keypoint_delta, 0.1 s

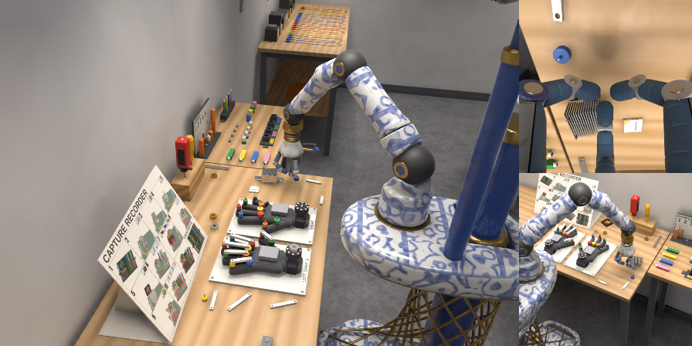R 136 956 1503, 0 100 -1, -66 -1 -75, 13, tips 0 -15 132, 12 7 132, -13 7 132. Base. Camera 1013, 1 54 84, 100 -3 0

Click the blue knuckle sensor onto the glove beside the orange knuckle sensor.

R525507536500500497503501506t500500500i500500500m501500500 B500500500
